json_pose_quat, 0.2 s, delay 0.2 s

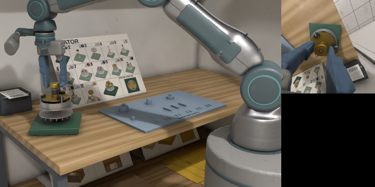R 624 349 157, -1 0 -100, 77 64 -1, 41. Base. Camera -422 889 460, 71 -65 -28, -68 -74 1
{"arm": {"position": [0.624, 0.349, 0.157], "rotation": [0.001, -0.427, -0.904, 0.003], "gripper": 0.041}, "base": [0.000, 0.000, 0.000]}

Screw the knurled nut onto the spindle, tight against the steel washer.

{"arm": {"position": [0.607, 0.355, 0.158], "rotation": [0.001, 0.031, -1.000, 0.000]}}
